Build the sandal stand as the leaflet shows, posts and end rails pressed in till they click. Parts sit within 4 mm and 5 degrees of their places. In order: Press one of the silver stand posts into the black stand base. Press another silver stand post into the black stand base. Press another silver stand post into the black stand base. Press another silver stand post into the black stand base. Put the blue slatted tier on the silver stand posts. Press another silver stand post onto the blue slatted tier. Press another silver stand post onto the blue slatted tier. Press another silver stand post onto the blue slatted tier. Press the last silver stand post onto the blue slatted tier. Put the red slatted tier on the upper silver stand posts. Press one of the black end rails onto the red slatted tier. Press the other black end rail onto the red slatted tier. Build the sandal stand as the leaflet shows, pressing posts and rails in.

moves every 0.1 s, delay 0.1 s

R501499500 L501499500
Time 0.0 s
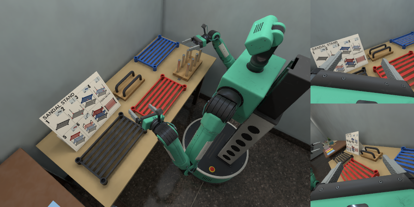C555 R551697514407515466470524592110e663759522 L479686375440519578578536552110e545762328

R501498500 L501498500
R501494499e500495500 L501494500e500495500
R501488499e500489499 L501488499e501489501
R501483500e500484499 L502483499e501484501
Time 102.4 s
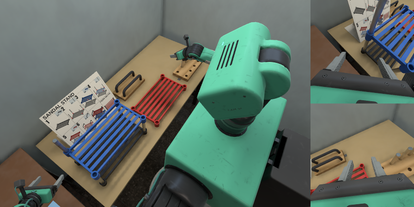C555 R532700495453562563581501559050e640675418 L381710297496565576600497508090e447664189

R531534531500507499500e499509491
R531533531500507500500e498509493
R531533531500508500500e496509495
R530533530500508500500e493509498
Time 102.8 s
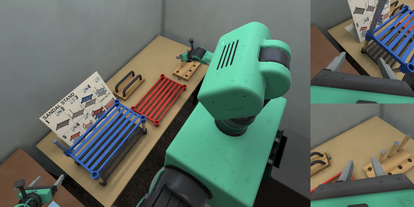C555 R545715509461562568587501550050e640679414 L381710297496565576600497508090e447664189

R529531529501507500500
R524525523501505499500
R516516515500504499500
R508507507
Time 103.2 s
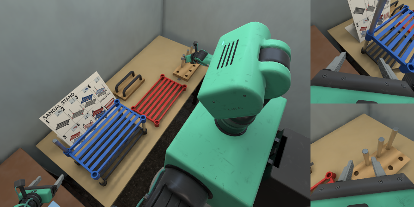C555 R556727520467562571591500542050e637682413 L381710297496565576600497508090e447664189

hold
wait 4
R500499499
hold
hold
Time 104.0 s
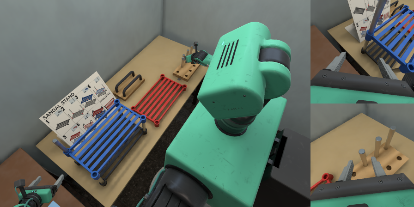C555 R557729521468562571591500541050e636683413 L381710297496565576600497508090e447664189

hold
R498503506
R496508513501500501500
R495511517
R494513516
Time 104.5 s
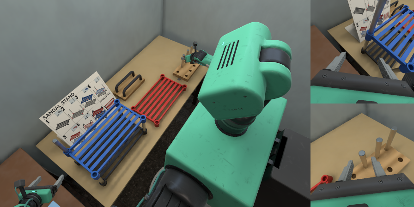C555 R556730524468562572591500541050e634684415 L381710297496565576600497508090e447664189

R494512515
R495510513
R496508511
R497506508
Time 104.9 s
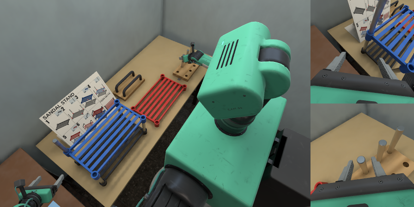C555 R554736531468562572591500541050e627686419 L381710297496565576600497508090e447664189

R498504504
R500501501
hold
R501498499500500500460
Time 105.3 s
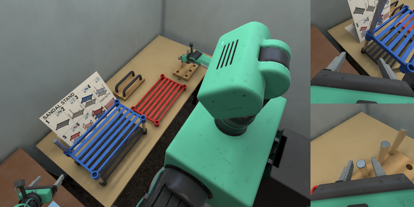C555 R552738534468562572591500541050e624686420 L381710297496565576600497508090e447664189

R501498499500500500460
R501499500500500500460
R500499500500500500474
hold
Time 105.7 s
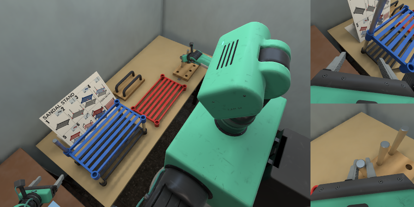C555 R553738534468562572591500541019e625686421 L381710297496565576600497508090e447664189

hold
R501498499
R501490499e505494503
R500480498
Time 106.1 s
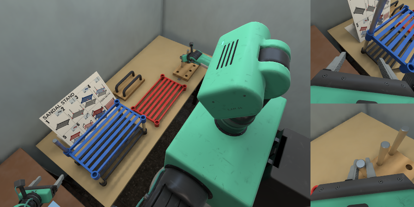C555 R552738534468562572591500541019e625686421 L381710297496565576600497508090e447664189

R497472495500499501500
R493468490500498501500
R485465481500496500500
R478462473500494500500
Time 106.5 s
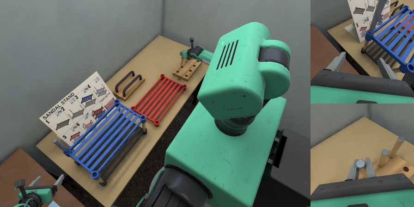C555 R550726531466562571590501543019e629682422 L382710297496565576600497508090e447664189

R475459470500493500500e512485503
R475460469500493500500e510483505
R475460469500493500500
R475461469500493500500
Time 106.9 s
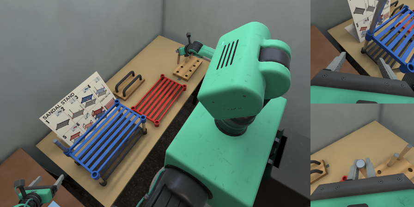C555 R539708518459561568586500551019e634676422 L381710297496565576600497508090e447664189

R474462468500492500500
R472464467500492501500
R470469464500491500500e498488511
R468474461500490500500e496488513
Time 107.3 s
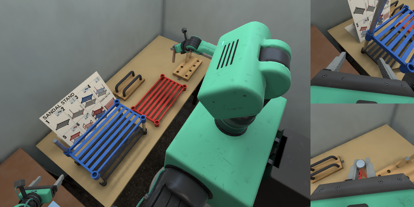C555 R527693504452561563579500561019e635671425 L381710297496565576600497508090e447664189

R467481459500490500500e493492512
R466486458500489501500e489496511
R465492457500488500500e485499511
R464497456500488500500e483504510
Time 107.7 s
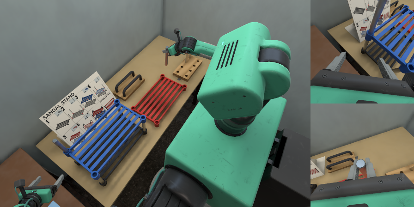C555 R512685486443561555569500572019e632668430 L381710297496565576600497508090e447664189

R464498456500488501500e480507509
R465498456499489501500
R465499456499489500500
R464499456500488500500
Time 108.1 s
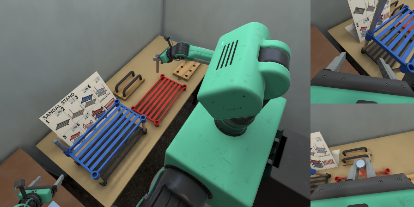C555 R496685466435562544556500583019e624671434 L381710297496565576600497508090e447664189

R465499456500488501500
R465499455500488501500
R465499455500488500500
R465498456500489500500
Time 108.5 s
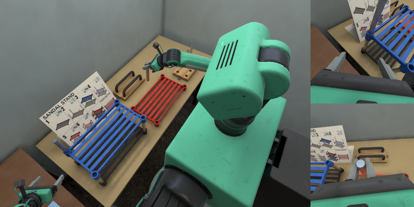C555 R480685447428561532540500592019e610680434 L381710297496565576600497508090e447664189

R465498457500490500500
R465499456500490500500
R466499456500491500500
R467499457500492501500
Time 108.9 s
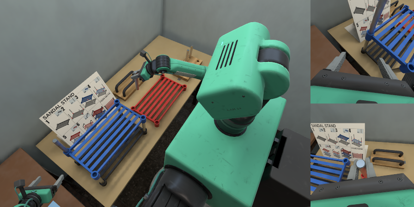C555 R464685428424562521526499597019e591689433 L381710297496565576600497508090e447664188

R466499457499492501500
R466499457499492500500
R467498458500493500500
R469498459500493500500
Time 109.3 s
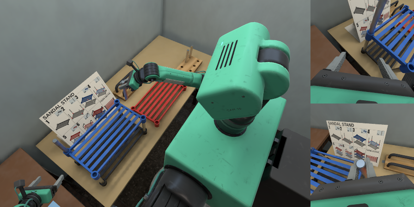C555 R449685409422562511514500599019e572695428 L381710297496565576600497508090e447664188

R476499468500495500500
R484499478500497501500
R493499489500498501500
hold
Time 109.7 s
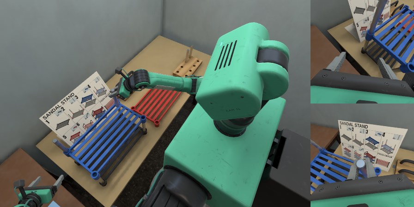C555 R438685396421561506508500600019e557697422 L381710297496565576600497508090e447664188

hold
hold
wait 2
R502499501
hold
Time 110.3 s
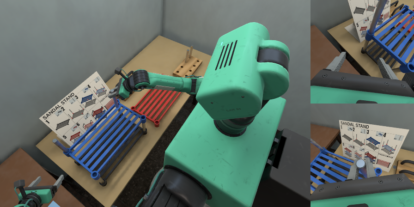C555 R438685396421561506507500600019e557698422 L381710297496565576600497508090e447664188

R502499501
hold
hold
R499501509
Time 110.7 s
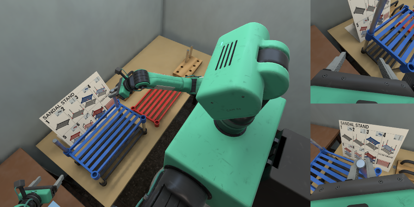C555 R439685396421561506507500600019e557697422 L381710297496565576600497508090e447664188

R497502520
R494504529500500499500
R493506532
R495509523
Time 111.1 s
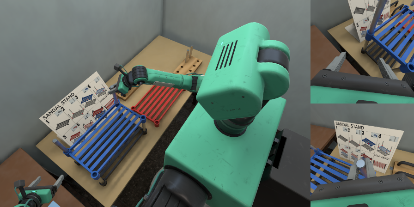C555 R436687405422562506507499600019e558696424 L381710297496565576600497508090e447664188

R499512511500499500500
R501513504
R501512501
R501514500
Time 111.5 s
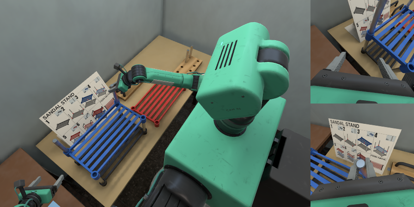C555 R435692410422562505506500600019e561695426 L381710297496565576600497508090e447664188

R502516500
R502513500
R502514500
R501515500
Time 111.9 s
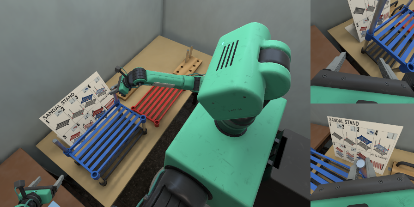C555 R435696410421561505506499600019e563696424 L382710297496565576600497508090e447664188

hold
R501509500
R501503500
R501497500
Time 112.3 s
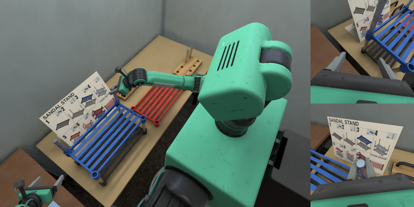C555 R435696410421561505506499600019e563697424 L381710297496565576600497508090e447664189

R502493499
R503492499
hold
R502496500
